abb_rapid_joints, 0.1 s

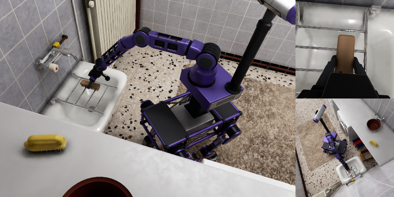R joints 52 85 16 57 -42 17 31, 534 -495 572, 30 -29 -91, -72 -70 -1, 43. Torso joints 58. Camera 781 666 1825, -34 -54 -77, -88 47 6
MoveAbsJ [51.7,84.9,15.6,56.9,-42.4,17.4,30.8], vmax, fine, tool0;
g_MoveTo 43.2;
Set_torso [58.1];

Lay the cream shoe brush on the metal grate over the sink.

MoveAbsJ [51.6,85.5,15.4,56.6,-42.4,17.1,30.8], vmax, fine, tool0;
g_MoveTo 33.3;
